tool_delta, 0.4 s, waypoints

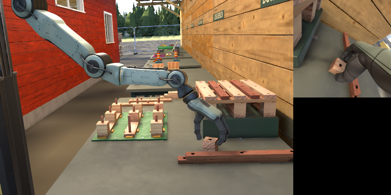R 228 400 997, 0 100 0, 88 0 -48, 66, tips 19 14 148, 27 99 150, 5 99 150, -16 100 146. Base. Camera 459, -1 22 97, 100 5 0

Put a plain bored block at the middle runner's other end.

R501501513500500500465t500516501i500484500m500484500r500484500 B500500500
